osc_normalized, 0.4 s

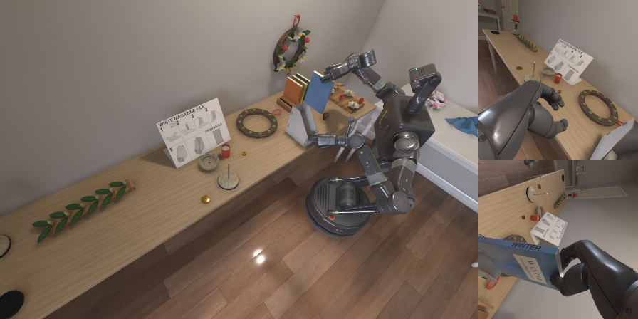R 482 -76 1265, 57 -44 -70, 62 79 0, 10, tips 16 35 123, 24 60 125, 6 60 124, -10 43 56, -22 42 50. L 471 232 1116, 37 -70 -62, -88 -47 0, 24, tips 15 -27 124, 24 -66 126, 7 -67 126, -10 -40 66, -21 -39 59. Base. Camera 670 1165 1961, 13 -61 -78, -96 -26 4

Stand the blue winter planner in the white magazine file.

[0.011, -0.021, -0.154, -0.018, -0.010, 0.035, 1.00, -0.007, 0.001, 0.000, 0.000, 0.000, 0.000, 0.000, 0.000, 0.000, 0.000, 0.000, 0.000, 0.000, 0.000, 0.000, -0.001, 0.002, 0.000, 0.000, 0.000, 0.000, 0.49, 0.000, 0.000, 0.000, 0.000, 0.000, 0.000, 0.000, 0.000, 0.000, 0.000, 0.000, 0.000, 0.000, 0.000, 0.000, 0.000, 0.000, 0.000]
